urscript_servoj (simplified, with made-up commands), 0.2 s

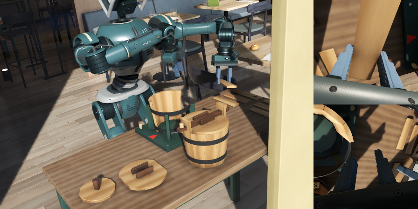R joints 97 17 -81 103 107 -80 -118, 359 62 263, -11 33 -94, -41 84 35, 30. L joints 84 64 -80 111 93 -84 22, 436 257 174, 8 -18 -98, -43 -89 13, 40. Torso joints 351. Base. Camera 1504 -810 756, -77 49 -41, 58 81 -11
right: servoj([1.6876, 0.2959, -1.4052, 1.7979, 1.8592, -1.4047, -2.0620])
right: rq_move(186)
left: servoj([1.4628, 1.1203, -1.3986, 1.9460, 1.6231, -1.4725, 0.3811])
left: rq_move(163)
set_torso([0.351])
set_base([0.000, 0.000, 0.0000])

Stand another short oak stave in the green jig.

right: servoj([1.5797, 0.3884, -1.2940, 1.7750, 1.9384, -1.3053, -2.1477])
left: servoj([1.4515, 1.2247, -1.3292, 2.1142, 1.7210, -1.3558, 0.1355])
left: rq_move(252)
